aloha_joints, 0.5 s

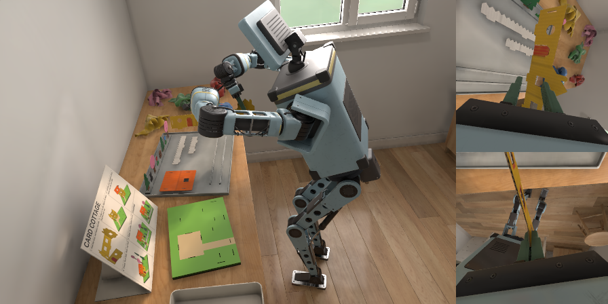R joints 116 30 -82 104 -60 98 -129, 382 -86 221, -44 11 -89, 39 -87 -30, 1. L joints 135 35 -106 108 -90 47 -83, 548 49 234, 37 -47 -80, 25 -78 58, 39. Torso joints 419. Base. Camera -99 1396 1036, 30 -77 -57, -95 -30 -10
[2.353, 0.619, -1.847, 1.877, -1.568, 0.812, -1.456, 0.36, 2.028, 0.524, -1.424, 1.819, -1.046, 1.717, -2.255, 0.01, 0.419, 0.000, 0.000, 0.000]

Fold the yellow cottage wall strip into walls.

[2.494, 0.383, -1.958, 1.510, -1.450, 1.314, -1.551, 0.27, 2.182, 0.383, -1.572, 1.831, -1.078, 1.785, -2.203, 0.00, 0.417, 0.000, 0.000, 0.000]
